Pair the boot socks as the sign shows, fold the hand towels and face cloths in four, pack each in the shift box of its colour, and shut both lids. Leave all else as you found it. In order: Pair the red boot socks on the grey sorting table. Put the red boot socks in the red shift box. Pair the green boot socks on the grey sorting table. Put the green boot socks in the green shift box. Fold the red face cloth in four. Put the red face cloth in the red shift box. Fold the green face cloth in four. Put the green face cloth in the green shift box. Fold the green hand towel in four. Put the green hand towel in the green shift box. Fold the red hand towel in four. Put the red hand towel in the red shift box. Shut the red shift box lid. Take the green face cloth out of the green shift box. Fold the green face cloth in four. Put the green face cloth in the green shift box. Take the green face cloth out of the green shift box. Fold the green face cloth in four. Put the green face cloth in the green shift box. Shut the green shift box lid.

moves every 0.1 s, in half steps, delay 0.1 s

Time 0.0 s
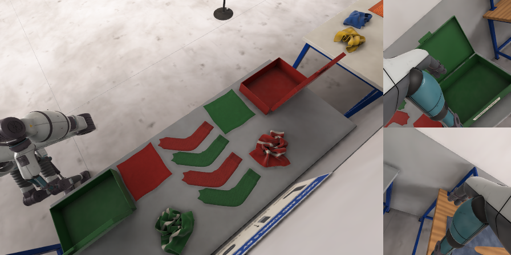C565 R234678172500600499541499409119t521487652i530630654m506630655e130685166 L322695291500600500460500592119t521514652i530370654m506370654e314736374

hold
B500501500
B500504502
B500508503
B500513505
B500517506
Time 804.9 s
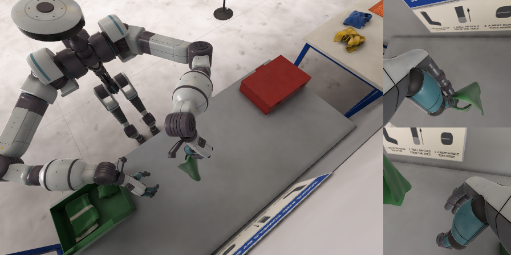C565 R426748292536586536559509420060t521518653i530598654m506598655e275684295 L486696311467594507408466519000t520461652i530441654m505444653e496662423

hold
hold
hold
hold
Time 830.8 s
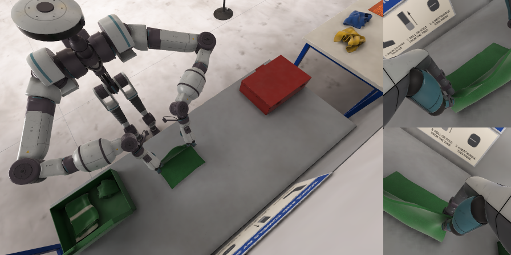C565 R431766315509600501567495426000t519548654i531563655m505563654e300694294 L474767348497600492450506586000t522460652i530440654m505444653e503698484

R522500475513500510500 L519502476515500508500
R520504474513500510500e525482497 L519504478515500508500
R520508474511500509500 L517508476513500508500
R517512476511500511500 L517512478513500508500
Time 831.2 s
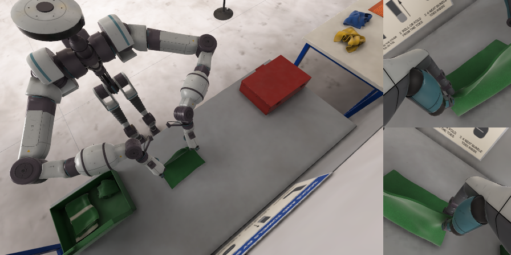C565 R435767310501600510567506426000t519548654i531563655m505563654e306691293 L478768344491600502450494586000t522460652i530440654m505444653e504697476

R517516478511500509500 L515514480513500506500
R519514478511500509500 L517514480513500506500
R517516478511500509500 L515516480513500508500
R517516476511500509500 L515516480513500508500
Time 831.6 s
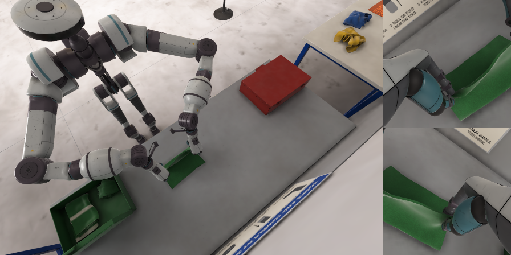C565 R439771306493598518566518427000t519548654i531563655m505563655e312691294 L481772340485598512451482585000t522460652i530440654m505444653e504698467

R517518478511500509500 L515518480511500506500
R515518480511500509500 L515520482511500506500
R515520482509500507500e530500502 L512520483511500508500e497498463
R512518483509500507500 L512518485511500506500
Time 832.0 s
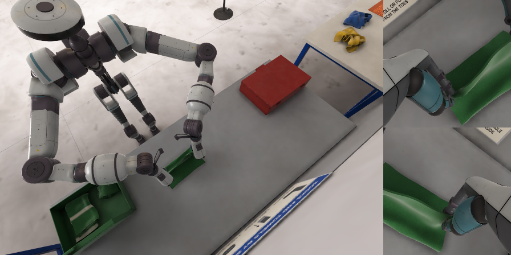C565 R442775302486596526565528429000t519548654i531563655m505563655e318692294 L484776336480596521452472583000t521460652i530440654m505444653e503698460

R510516485507500507500 L510514487509500505500
R508512489505500505500 L507512491506500503500
R505510493504500503500 L505510493504500503500
hold
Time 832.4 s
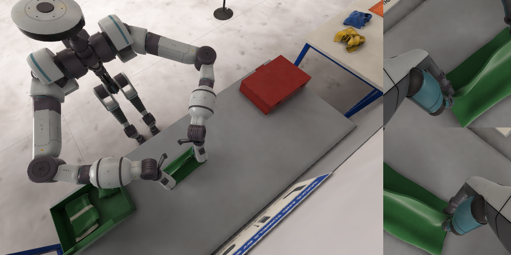C565 R444778300482594530564534431000t519549654i531563655m505563655e322693295 L485779334477594526453466581000t521460653i530440654m505444653e502699455

hold
R500500500
hold
hold
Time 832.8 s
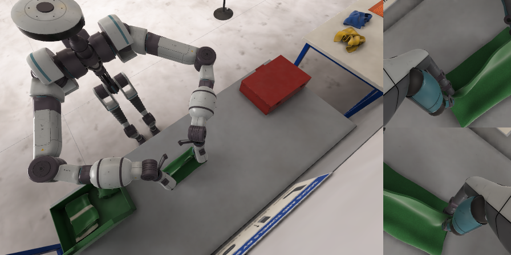C565 R444778300482594530564534431000t519549654i531563655m505563655e322693295 L485779334477594526453466581000t521460653i530440654m505444653e502699454

hold
R500502498496500499500 L502502498498500498500
R503502496494500497500 L504504497495500495500
R505504495491502493500 L505506495491498493500
R505506493489502492500 L507506493489498492500
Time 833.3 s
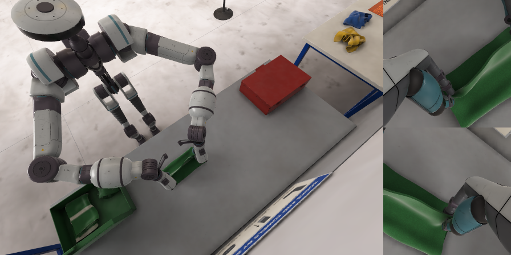C565 R444778299484595527564531430000t519549654i531563655m505563655e322693295 L486780333479595523452469582000t521460652i530440654m505444653e502700455

R505508493487500492500 L507506491487500490500
R507508493487500490500 L507506491487500490500
R505508493489502491500 L505508493489500492500
R505506495491502493500 L505506495491498493500
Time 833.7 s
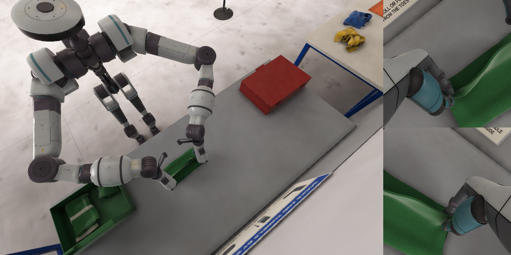C565 R446780297490598519565520427000t519549654i531563655m505563655e320695295 L488781331485598515450480584000t521460652i530440654m505444653e502701458

R503504496493500495500 L505504495493498495500
R503504496495500495500 L504502497494500497500
R501502496496500497500 L502502498
hold
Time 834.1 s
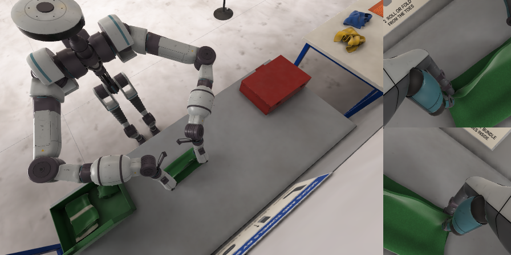C565 R447781296494599514566514426000t519548654i531563655m505563655e319696295 L489782330488599510449485585000t521460652i530440654m505444653e502702459

R500500500
hold
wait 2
R502498498498500498500t505530488i498482492m501493496 L502500498496500497500t503474491i499516493m501502498
R503498496497500496500t504509495i499503499m500507499e498494500 L502500498495498495500t501490497i500497500m501488501
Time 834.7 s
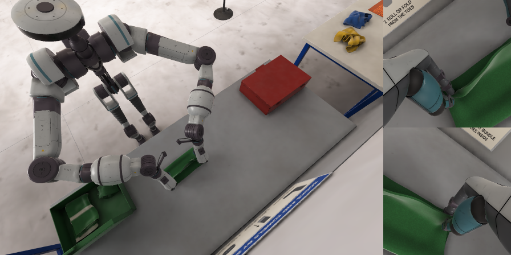C565 R447781296494599513566514426000t519548654i531563655m505563655e319696295 L489782330488599510449486585000t521460652i530440654m505444653e502703459

R503500496497500496500t502484499i499520501m500521501 L502500498494498497500t501509500i501479502m499471503
R505498495497500496500t502477500i500528500m500527501 L503498496494500497500t501516501i503470501m500467503
R503502496496500497500t502471500i498526499m501521500 L503502496494500497500t501521501i502470499m501475500
R503500496496500497500t500484500i499515499m500512499 L503500494494500497500t500512501i500483499m502488499
